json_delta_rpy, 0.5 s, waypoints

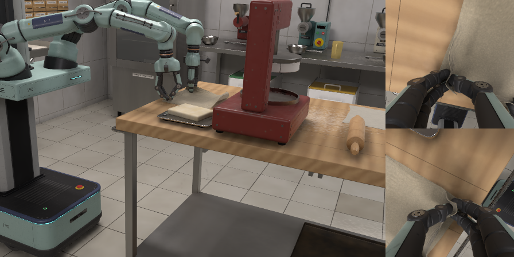R 765 83 906, 10 5 -99, -92 -37 -11, 0, tips 0 -4 175, 15 11 175, -15 8 180. L 781 277 906, 2 -4 -100, 34 -94 4, 0, tips 0 8 178, 15 -7 179, -15 -6 179. Camera 1608 -1516 1384, -39 86 -33, 90 43 5

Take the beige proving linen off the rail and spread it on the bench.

{"right": {"position": {"x": -8.3, "y": -0.5, "z": -4.6}, "rotation": {"roll": -0.8, "pitch": 1.2, "yaw": 1.6}, "thumb": {"thumb_x": 0.0, "thumb_y": 17.8, "thumb_z": -9.9}, "index": {"index_x": 0.0, "index_y": -4.7, "index_z": -2.0}, "middle": {"middle_x": 0.0, "middle_y": -22.5, "middle_z": -10.8}}, "left": {"position": {"x": -12.8, "y": -0.3, "z": -3.4}, "rotation": {"roll": 0.8, "pitch": 0.4, "yaw": 1.4}, "thumb": {"thumb_x": 0.0, "thumb_y": -24.1, "thumb_z": -12.6}, "index": {"index_x": 0.0, "index_y": 16.7, "index_z": -7.6}, "middle": {"middle_x": 0.0, "middle_y": 18.7, "middle_z": -9.2}}}
